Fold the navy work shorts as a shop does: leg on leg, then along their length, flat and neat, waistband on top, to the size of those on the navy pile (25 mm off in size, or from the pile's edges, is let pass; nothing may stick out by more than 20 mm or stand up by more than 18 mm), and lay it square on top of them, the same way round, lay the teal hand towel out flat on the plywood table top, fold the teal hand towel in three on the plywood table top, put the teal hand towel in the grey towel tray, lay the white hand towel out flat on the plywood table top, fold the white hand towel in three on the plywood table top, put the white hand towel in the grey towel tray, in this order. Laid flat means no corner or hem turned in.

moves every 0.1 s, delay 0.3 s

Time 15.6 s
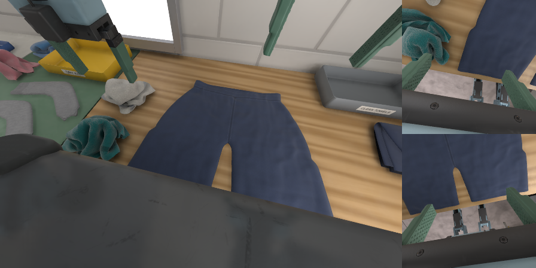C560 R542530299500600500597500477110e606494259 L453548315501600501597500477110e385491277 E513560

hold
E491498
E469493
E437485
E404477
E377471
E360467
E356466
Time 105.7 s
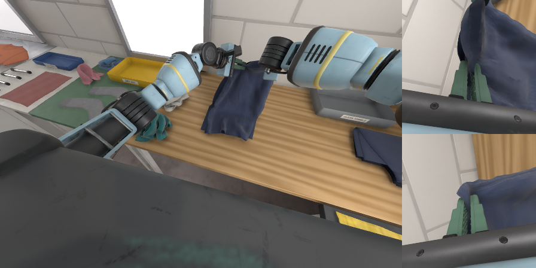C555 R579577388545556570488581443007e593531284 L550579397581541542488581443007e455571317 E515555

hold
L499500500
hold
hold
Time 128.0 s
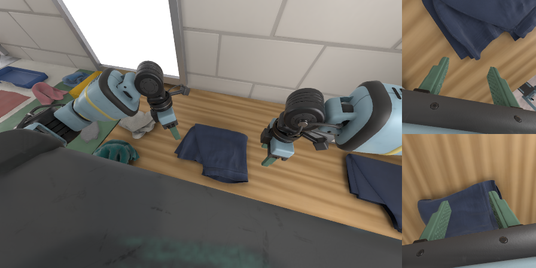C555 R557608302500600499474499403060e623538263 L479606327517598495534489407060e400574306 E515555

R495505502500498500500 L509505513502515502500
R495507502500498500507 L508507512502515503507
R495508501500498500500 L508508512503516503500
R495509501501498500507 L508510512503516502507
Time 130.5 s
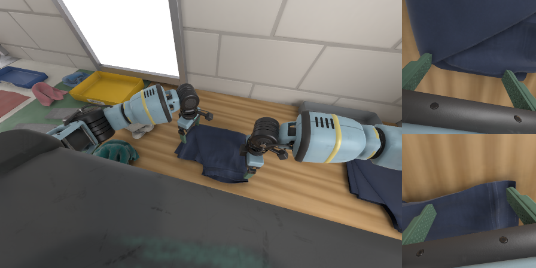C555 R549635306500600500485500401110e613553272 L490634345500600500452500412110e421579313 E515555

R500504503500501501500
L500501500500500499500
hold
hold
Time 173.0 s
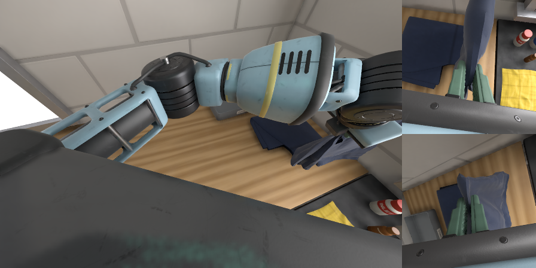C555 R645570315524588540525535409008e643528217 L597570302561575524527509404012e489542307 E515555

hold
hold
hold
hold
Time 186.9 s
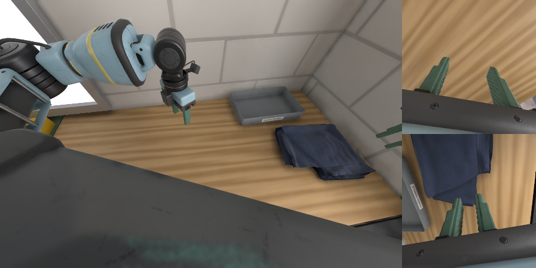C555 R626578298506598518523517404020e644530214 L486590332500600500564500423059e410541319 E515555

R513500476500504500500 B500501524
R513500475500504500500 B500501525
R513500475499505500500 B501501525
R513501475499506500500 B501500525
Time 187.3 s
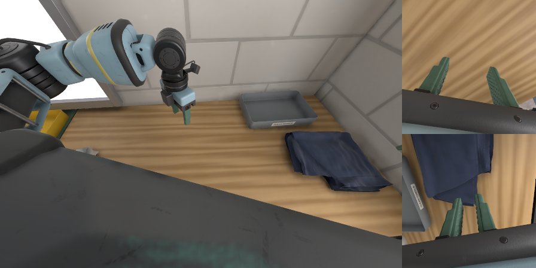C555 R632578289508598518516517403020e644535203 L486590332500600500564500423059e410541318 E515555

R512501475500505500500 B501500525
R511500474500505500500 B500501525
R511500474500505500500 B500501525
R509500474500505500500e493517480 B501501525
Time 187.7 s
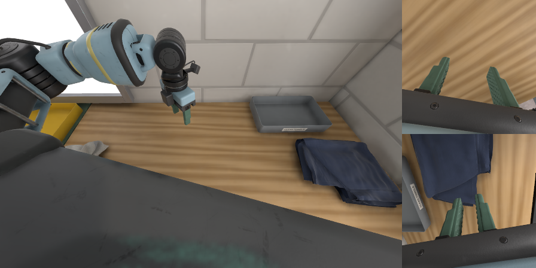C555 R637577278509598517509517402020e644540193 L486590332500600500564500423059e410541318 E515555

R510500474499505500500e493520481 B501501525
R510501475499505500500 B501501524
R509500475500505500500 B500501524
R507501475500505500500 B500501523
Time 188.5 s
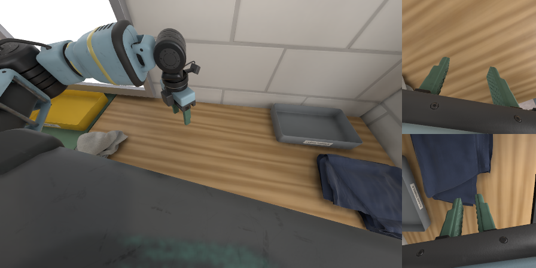C555 R646578255512598516493517402020e637555175 L486590332500600500564500423059e411541319 E515555

R504500478499504500500e491513488 B500501520
R504499478500504500500e491513490 B500501520
R504500479500504500500e491512491 B500500519
R504500481500503500500 B501500518
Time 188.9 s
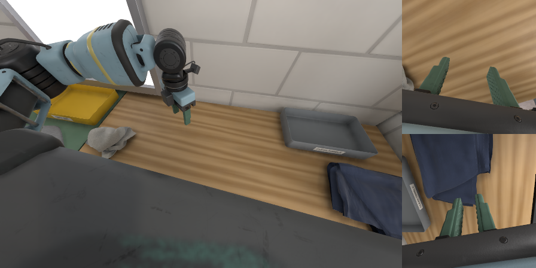C555 R648578246512598515487517402020e633560169 L486590332500600500564500423059e410541318 E515555

R504500482500503500500 B501500517
R503501483499503500500 B500501516
R502500484500503500500 B500501515
R501500485500503500500 B500501513
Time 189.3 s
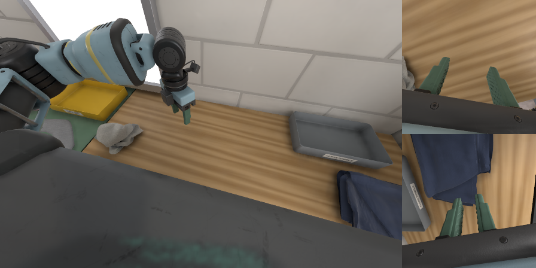C555 R650577236513598515482517403020e629565164 L486590331500600500564500423059e410540319 E515555

R501500486500503500500 B500500512
R502500488 B500500511
R502500489500502500500 B501500510
R501500490e494497491 B501500509
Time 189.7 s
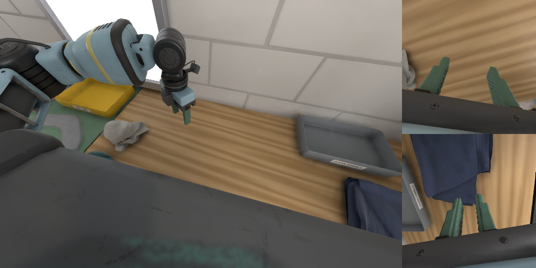C555 R651577229514598514477517404020e625567160 L486590331500600500564500423059e411541319 E515555

R500500492500501500500e495497493 B500500507
R500500494500501500500e496499495 B500500506
R501500494500501500500 B500501505
R501500496500501500500 B500501504
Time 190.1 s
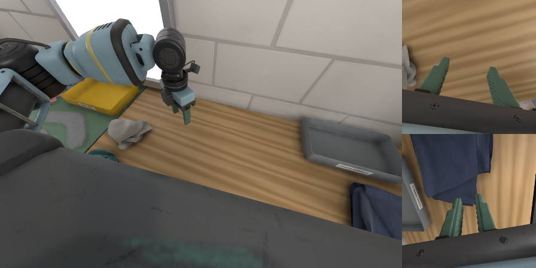C555 R652577224514598514475517405020e623567156 L486590331500600500564500423059e410540318 E515555

hold
R500500499
hold
hold
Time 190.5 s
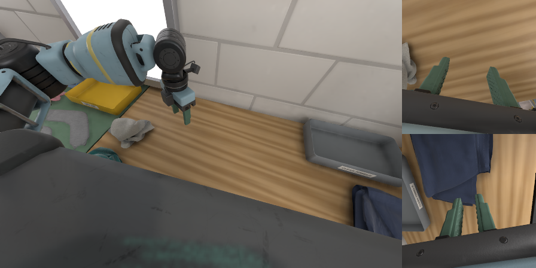C555 R652577222514598513474517405020e621568155 L486590332500600500564500423059e410541318 E515555

hold
hold
E491499
E469498
E436497
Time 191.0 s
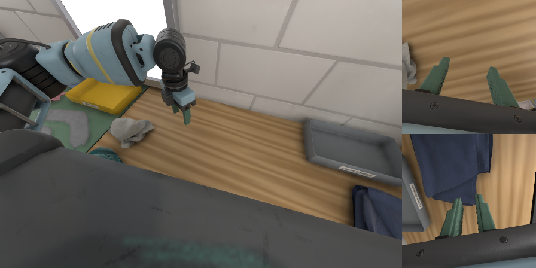C555 R652578222514598513474517405020e621568155 L486590332500600500564500423059e410541318 E515555

E403495
E376494
E361493
E359493
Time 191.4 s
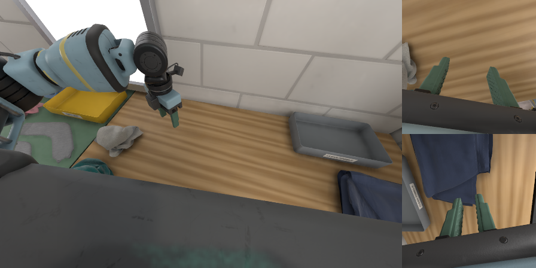C554 R652578245512598515489517402020e632568174 L471590328500600500575500434059e398541303 E506555

E370493
E395495
E430496
hold
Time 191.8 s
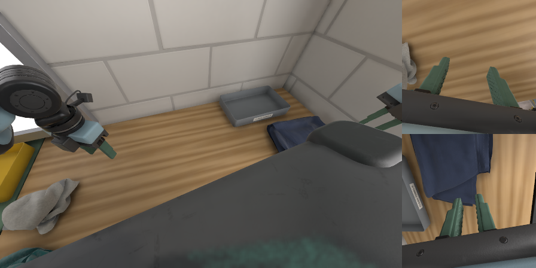C553 R620578324502598520544517412020e642569254 L424591294500600500599500486059e376541234 E473553

hold
hold
hold
hold
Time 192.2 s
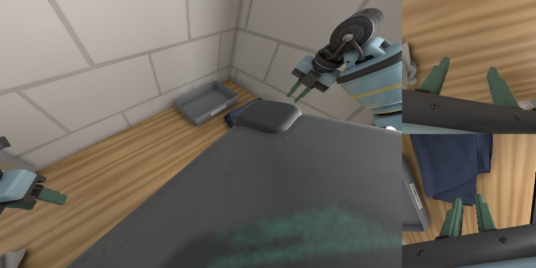C552 R587579355496598519568517429020e629569294 L408591267500600500599500516059e381542196 E455552

hold
R499501501 L499500499
R492506506499501500500e503489502 L497500494500499500500
R484512513497502499497e504473510 L494500487500497500500
R475519519495504499500e502463519 L490501479500495500500
R470524522494505499500e496464527 L487503473500495500500
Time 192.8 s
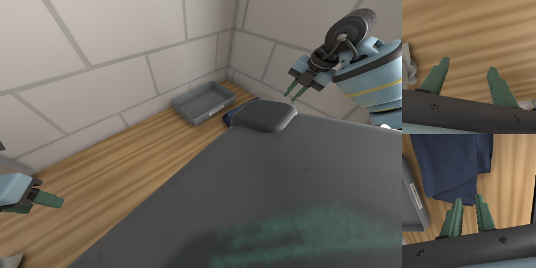C552 R586579356496598519569517429020e629569296 L408591266500600500599500517059e382542194 E455552

R469526523494505500500e490472532 L486501470500495500500
R470529522494504499500e485484535 L488505467499494500500
R472528520495504499500 L488503466500494500500
R474529518495505499500 L488504464500494500500
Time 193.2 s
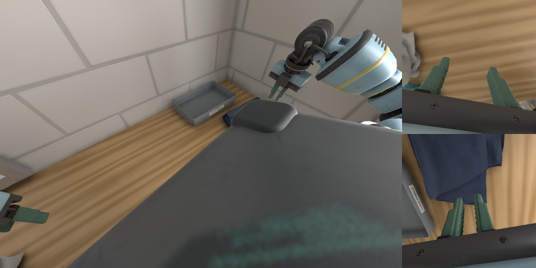C552 R575588364498599511565510425017e629555303 L403592257500600500597500524059e381542185 E455552

R477529516495504500497 L488504463500492500500
R479529515496503500500 L489504462500490500500
R481530513 L489505460500487500500
R482530512 L490507458500485500500
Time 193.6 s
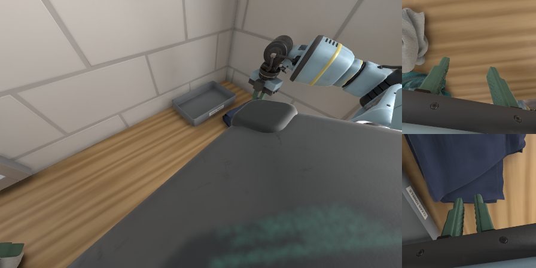C552 R563601373500600503560502420017e622549318 L398594242500600500595500533059e381543169 E455552

R484531511 L491508456500484500500
R486531509 L492508456499485500500
R490525506 L494507464499488500500
R494517504 L496505475500492500500
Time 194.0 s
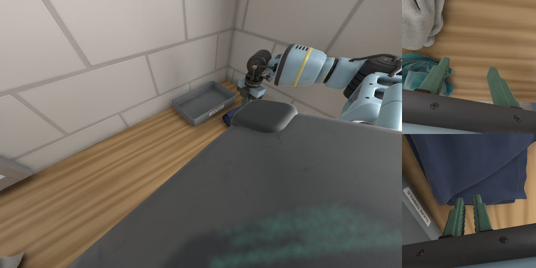C552 R555614378500600500558500419014e614546327 L393596224500600501586500551059e387544150 E455552

R497508502 L498503487500496500500
R499502501 L499501496
hold
hold
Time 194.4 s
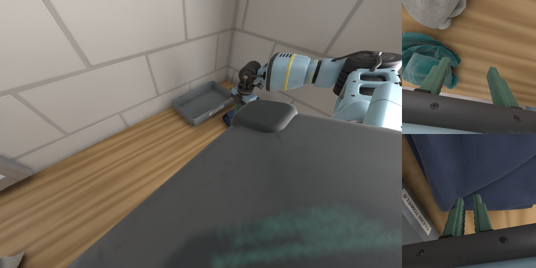C552 R551624381500600500558500419014e608546333 L391599210500600500577500564059e395544134 E455552

hold
hold
R499504500
R499510500
R498515501
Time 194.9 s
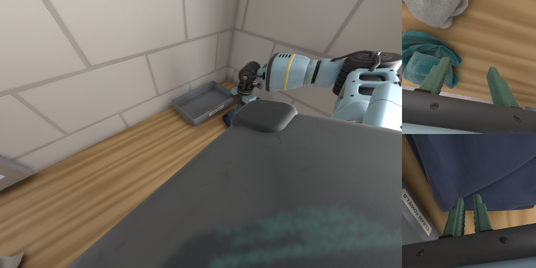C552 R551624381500600500559500419014e608546333 L391599210500600500577500564059e396544133 E455552

R498517501
R498515500
R499510500
R499505500
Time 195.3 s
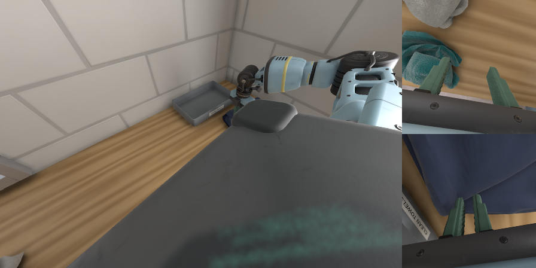C552 R550628381500600500559500419014e607546334 L391599210500600500577500564059e396544133 E455552

hold
hold
hold
R500501501
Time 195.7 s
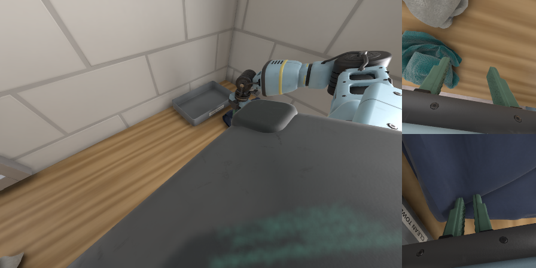C552 R550632381500600500559500419014e605546336 L391599210500600500577500564059e396544133 E455552

R500503501
R500505500
R500505499
R500505500
R501505500
R500505501500501499509
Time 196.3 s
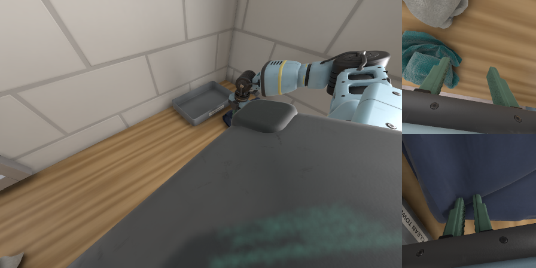C552 R550633381500600500559500419014e604546336 L391599210500600500577500564059e396544133 E455552

R498504502
R497504503500500500512
R497504504
R497503505500500500509 L500500500
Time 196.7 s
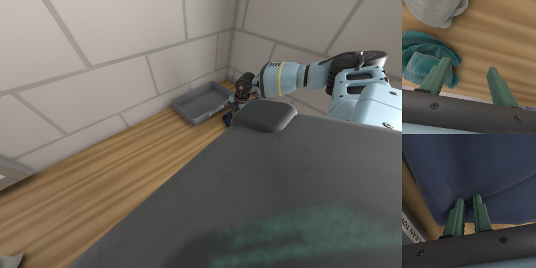C552 R550635381500600500558500419019e603547337 L391599210500600500577500564059e396544133 E455552

R497502505
R497503504500500500508
R497503504
R497503505500500500509
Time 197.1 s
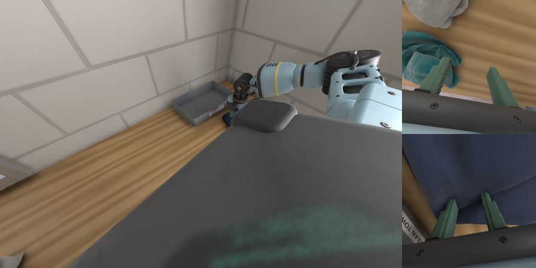C552 R548636383500600500558500419040e601547338 L391599210500600500577500564059e396544133 E455552

R497503505
R497504504500500500509
R497503504
R498503503
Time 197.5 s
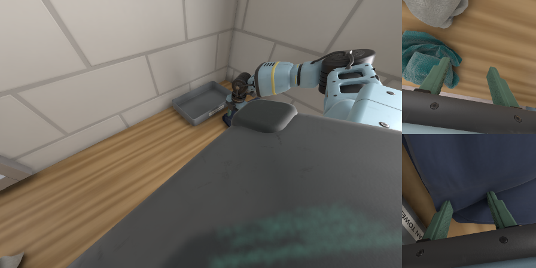C552 R547637384501600500558500418054e600547339 L391599210500600500577500564059e396544133 E455552

R499504502
hold
R500503501
R500503501
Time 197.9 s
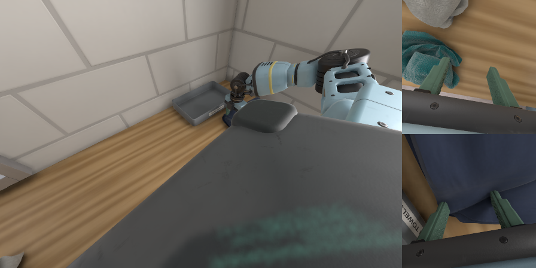C552 R546637386501600500558500418065e598547341 L391599210500600500577500564059e396544133 E455552

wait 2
R500492501
R500484501500499501500
R501478501
R504477501500499501490
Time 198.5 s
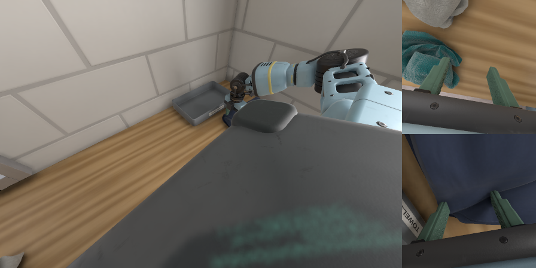C552 R546637386501600500558499418065e598547341 L391599210500600500577500564059e396544133 E455552

R510483504500500501486
R517492507500500500478
R526497511
R533498514500500500485
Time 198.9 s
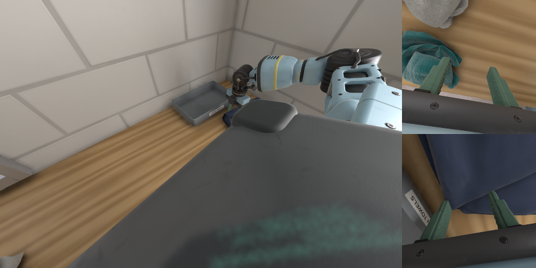C552 R547629386500600500559500419058e601546338 L391599210500600500577500564059e396544133 E455552

R537498515
R535500513500500500493
R527504510
R518509508
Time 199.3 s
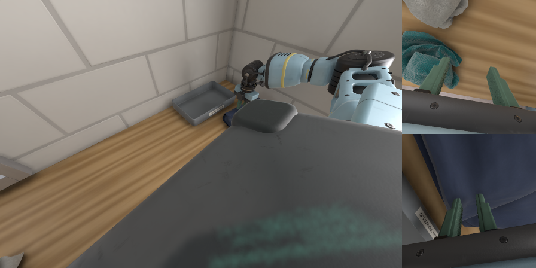C552 R559627392499600500559501419022e605546335 L391599210500600500577500564059e396544133 E455552

R511513505
R505515502
R502510501
hold
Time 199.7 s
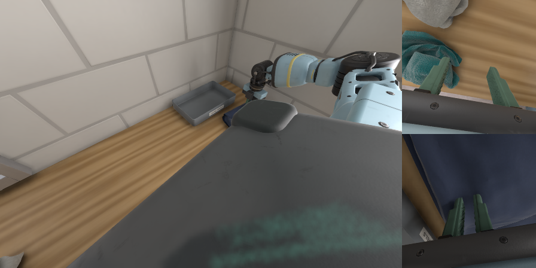C552 R570629396499600500559500419015e607546334 L391599210500600500577500564059e396544133 E455552

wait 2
R500501500
R500503500
R500505500
R500505500
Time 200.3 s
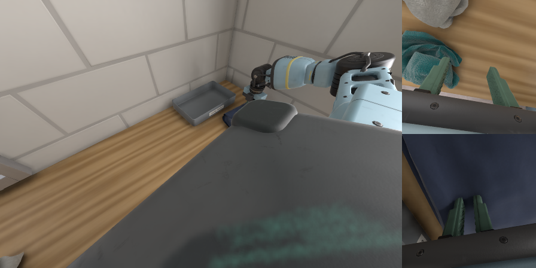C552 R570632396499600500559500419015e606547334 L391599210500600500577500564059e396544133 E455552

R500504500
R500504500
R499504501500500500508
R498503502
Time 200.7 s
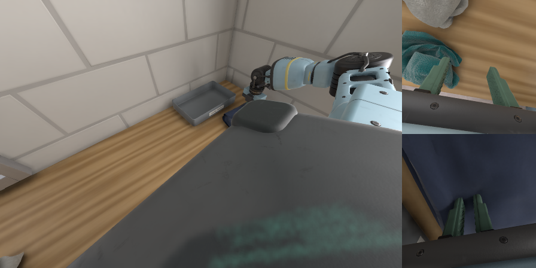C552 R570634396499600500559500419015e606547335 L391599210500600500577500564059e396544133 E455552

R498501503500500500510
R497501504
R497501505500500500508
R497501505
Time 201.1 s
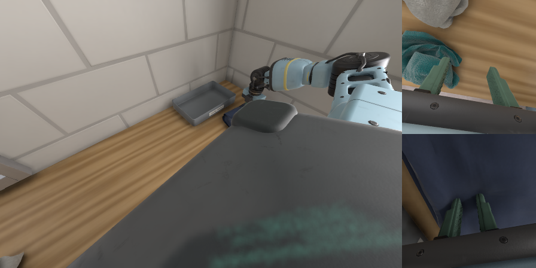C552 R570635397499600500559500419023e605547336 L391599210500600500577500564059e396544133 E455552

R497501504500500500509
R497501504
R497501504500500500508
R497500505
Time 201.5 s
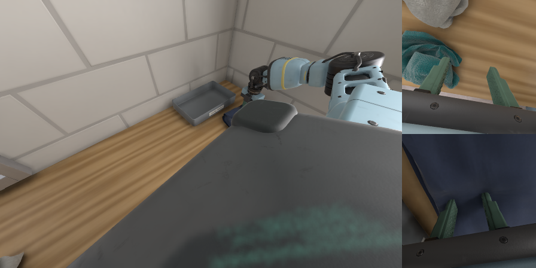C552 R569635398499600500559500419040e603547337 L391599210500600500577500564059e396544133 E455552

R497500504500500500509
R497501504
R498500503
hold
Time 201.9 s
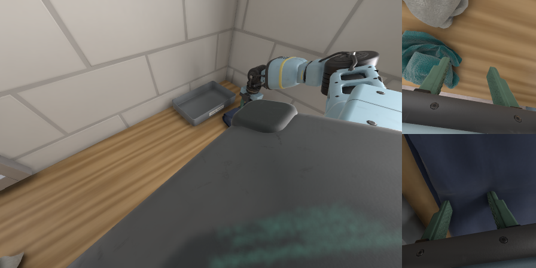C552 R568635400499600500559500419056e601547338 L391599210500600500577500564059e396544133 E455552

hold
hold
hold
hold
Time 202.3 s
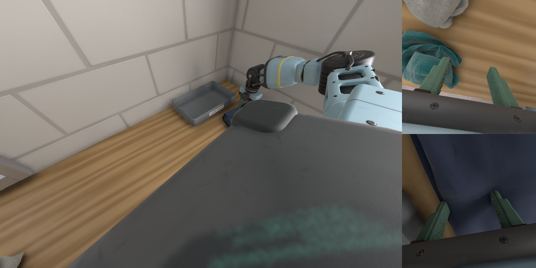C552 R567635401500600500559500419065e600548339 L391599210500600500577500564059e396544133 E455552

R500492501
R501484501501500500495
R503481501
R506483501500500500487
R510488504
R515494506500500500487
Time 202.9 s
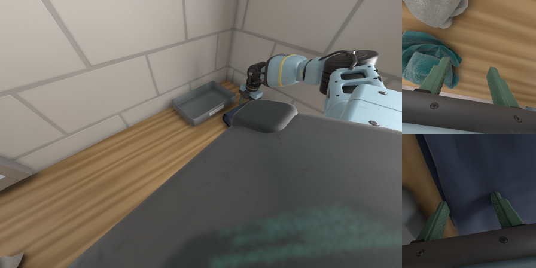C552 R567632401499600501559501419060e602547338 L391599210500600500577500564059e396544133 E455552

R521497508
R526498509500500500487
R532498512
R534499513500500500494
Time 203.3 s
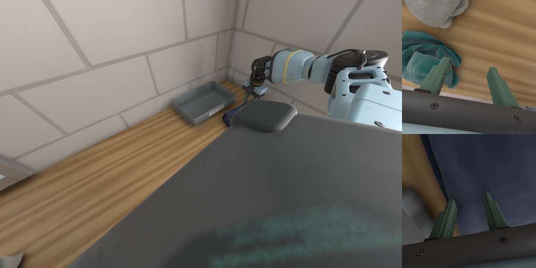C552 R571626403499600501559501419034e604546336 L391599210500600500577500564059e396544133 E455552

R530499512
R522500509
R511500504
R503500501
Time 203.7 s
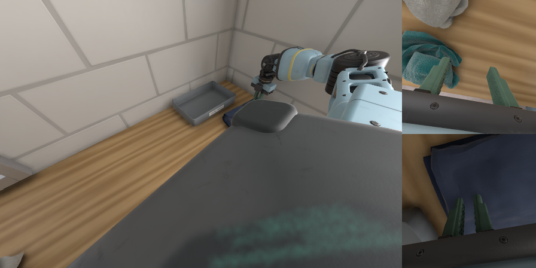C552 R584625408499600501559501419015e604546336 L391599210500600500577500564059e396544133 E455552

hold
hold
R501505502
R503510503
R504515504500500499500
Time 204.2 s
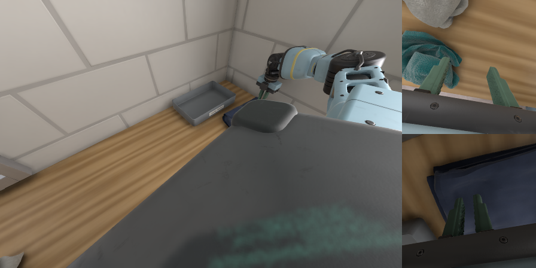C552 R590625410499600501559501419015e603547337 L391599210500600500577500564059e396544133 E455552

R505517505
R504515505
R503510504
R502505502
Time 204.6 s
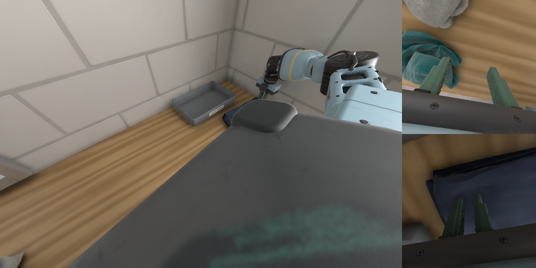C552 R591629411500600501559500419015e601548338 L391599210500600500577500564059e396544133 E455552

hold
hold
hold
R500501500
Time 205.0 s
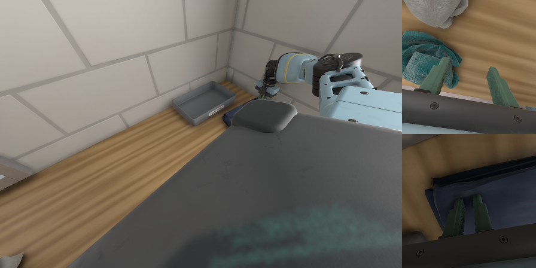C552 R592634413500600501559500419015e597550341 L391599210500600500577500564059e396544133 E455552

R500502500
R500504500
R500505500
R500505500
R500504500
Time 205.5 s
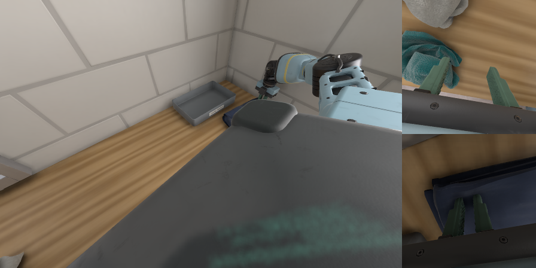C552 R592634413500600501559500419015e597550341 L391599210500600500577500564059e396544133 E455552

R500503500
R501503500
R500503501499501500508
R499503503
